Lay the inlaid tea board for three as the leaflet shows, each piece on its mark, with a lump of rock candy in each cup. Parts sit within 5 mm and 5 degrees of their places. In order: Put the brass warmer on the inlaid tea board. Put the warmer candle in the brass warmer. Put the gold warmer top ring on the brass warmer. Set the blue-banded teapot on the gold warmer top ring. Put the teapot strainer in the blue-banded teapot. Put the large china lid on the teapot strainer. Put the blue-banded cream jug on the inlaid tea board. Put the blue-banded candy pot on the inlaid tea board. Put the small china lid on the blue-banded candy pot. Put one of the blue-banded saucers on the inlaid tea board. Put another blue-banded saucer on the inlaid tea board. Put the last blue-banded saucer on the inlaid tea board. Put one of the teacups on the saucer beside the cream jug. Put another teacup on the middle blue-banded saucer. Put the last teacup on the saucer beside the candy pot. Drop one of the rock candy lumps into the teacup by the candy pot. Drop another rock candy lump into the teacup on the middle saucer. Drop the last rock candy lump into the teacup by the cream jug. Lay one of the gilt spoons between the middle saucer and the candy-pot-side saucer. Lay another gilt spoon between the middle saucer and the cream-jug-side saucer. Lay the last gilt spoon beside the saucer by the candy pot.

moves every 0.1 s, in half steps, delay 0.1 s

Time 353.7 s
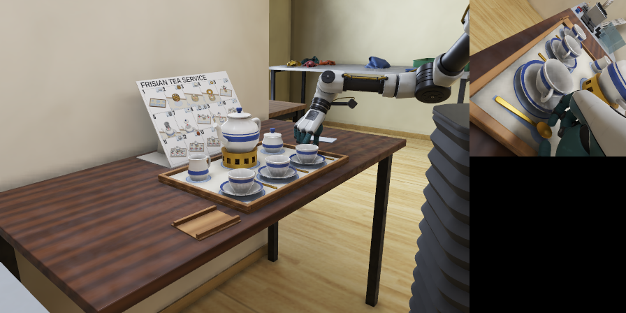C518 R561596561492599508436502423012t518528606i518566608m506544569r490540562l478540556e647538540

R500480497m500500503r500500502
R500468497r500500502
R500464497r500500501l500500501
R503468500
hold
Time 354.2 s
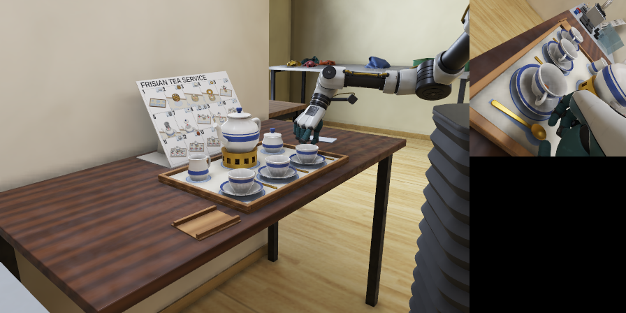C518 R561592561492599509436502423012t518528606i517566608m506543574r490540566l479539559e648536541

hold
hold
R507490510500500497500
R515482522499500493500
R520478533499500490500
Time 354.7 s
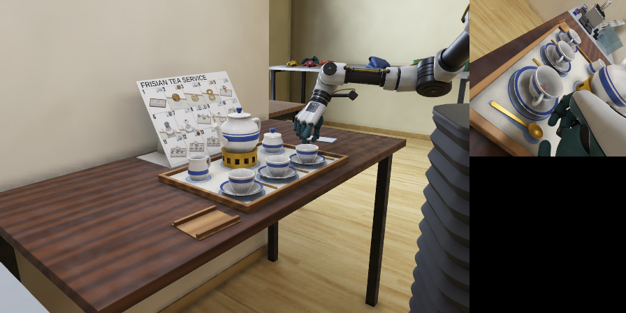C518 R562589562493599508436502423012t518528606i517566608m506543574r490540566l479539560e649534542

R519480532497500489500
R514486520
R507490507
hold
hold
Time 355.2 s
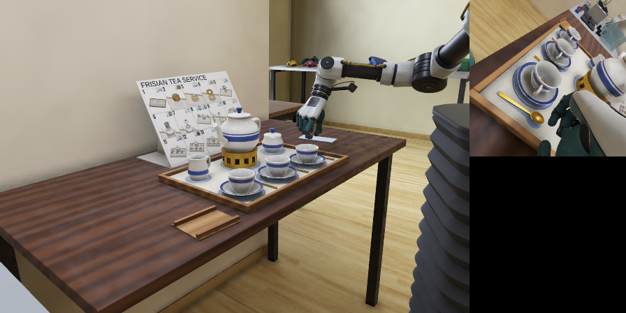C518 R565587568499600507437505423012t518528606i517566608m506543574r490540566l479539560e647531544

hold
Rt500499501i500501502
Rt500494509i498509511
Rt500482517i497523517
Rt499469516i498531513
Rt498469508i500525505
